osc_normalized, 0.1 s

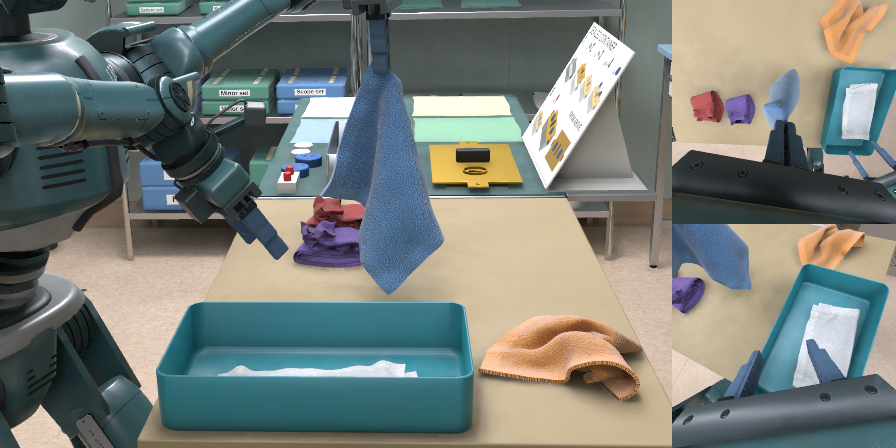R 359 3 177, 34 46 -82, 82 -57 2, 61. L 402 287 340, 5 1 -100, 18 -98 0, 4. Base. Camera 912 -1008 576, -39 86 -32, 91 40 -3

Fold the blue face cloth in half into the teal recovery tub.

[0.000, 0.000, 0.000, 0.000, 0.000, 0.000, -0.11, 0.000, 0.000, 0.000, 0.000, 0.000, 0.000, 0.99, 0.000, 0.000, 0.000]
